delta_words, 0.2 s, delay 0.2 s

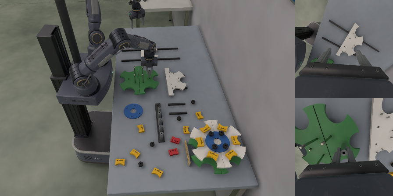R 1 1096 1250, 0 100 1, 100 0 -3, 19. L -88 944 1621, 0 100 0, 88 0 48, 81. Base. Camera 2036, -1 74 67, 100 1 0

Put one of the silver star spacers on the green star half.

R left 1 down 11 close 10 L right 0 B500500500
